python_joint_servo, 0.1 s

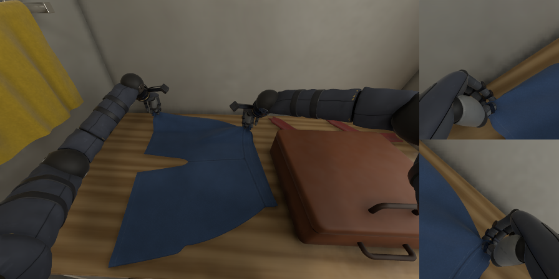R joints 105 22 -120 77 -106 43 -120, 697 -101 860, 5 0 -100, 99 15 5, 0, tips 18 47 121, 21 61 127, 4 53 124, -12 50 122, -28 52 110. L joints 65 33 -41 65 39 -73 23, 738 318 880, 5 1 -100, -99 -11 -5, 0, tips 18 -47 121, 21 -60 127, 3 -53 124, -12 -50 122, -28 -53 109. Torso joints 581. Base. Head 6 43. Camera 133 8 1297, 73 7 -68, 10 -100 0
right.servo_j([1.827, 0.391, -2.103, 1.345, -1.855, 0.753, -2.096])
right.gripper.move(0.000)
right.move_thumb(0.018, 0.047, 0.121)
right.move_index(0.021, 0.061, 0.127)
right.move_middle(0.004, 0.053, 0.124)
right.move_ring(-0.012, 0.050, 0.122)
right.move_little(-0.028, 0.052, 0.110)
left.servo_j([1.143, 0.569, -0.723, 1.134, 0.687, -1.273, 0.401])
left.gripper.move(0.000)
left.move_thumb(0.018, -0.047, 0.121)
left.move_index(0.021, -0.060, 0.127)
left.move_middle(0.003, -0.053, 0.124)
left.move_ring(-0.012, -0.050, 0.122)
left.move_little(-0.028, -0.053, 0.109)
torso.move(0.581)
base.move(0.000, 0.000, 0.000)
head.move(0.098, 0.752)

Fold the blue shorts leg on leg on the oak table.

right.servo_j([1.858, 0.417, -2.105, 1.408, -1.895, 0.763, -2.046])
right.move_thumb(0.021, 0.079, 0.100)
right.move_index(0.019, 0.032, 0.114)
right.move_middle(0.005, 0.046, 0.120)
right.move_little(-0.028, 0.052, 0.109)
left.servo_j([1.129, 0.605, -0.710, 1.235, 0.683, -1.313, 0.439])
left.move_thumb(0.021, -0.079, 0.101)
left.move_index(0.019, -0.032, 0.114)
left.move_middle(0.005, -0.044, 0.120)
left.move_ring(-0.013, -0.050, 0.122)
left.move_little(-0.028, -0.052, 0.109)
